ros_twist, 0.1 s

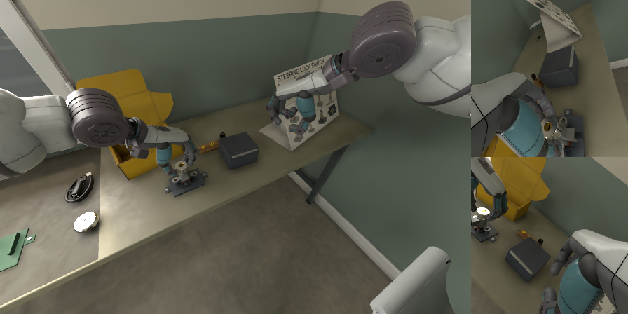R 541 -348 201, 0 0 -100, 97 25 1, 13, tips 24 35 133, 26 82 135, 9 54 92. L 641 -44 92, 0 1 -100, -49 87 1, 40, tips 22 -28 153, 34 -88 154, 9 -88 155. Base. Camera 248 -38 486, 63 -32 -71, -46 -89 0

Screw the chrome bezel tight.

right_twist: {linear: {x: 0.000, y: 0.000, z: 0.000}, angular: {x: 0.00, y: 0.00, z: 0.00}}
right_gripper: {position: 0.013}
right_thumb: {thumb_x: 0.000, thumb_y: 0.000, thumb_z: 0.000}
right_index: {index_x: 0.000, index_y: 0.000, index_z: 0.000}
right_middle: {middle_x: 0.000, middle_y: 0.000, middle_z: 0.000}
left_twist: {linear: {x: 0.002, y: 0.003, z: -0.001}, angular: {x: -0.01, y: 0.00, z: 1.49}}
left_gripper: {position: 0.040}
left_thumb: {thumb_x: 0.000, thumb_y: 0.000, thumb_z: 0.000}
left_index: {index_x: 0.000, index_y: 0.000, index_z: 0.000}
left_middle: {middle_x: 0.000, middle_y: 0.000, middle_z: 0.000}
cmd_vel: {linear: {x: 0.000, y: 0.000}, angular: {z: 0.00}}
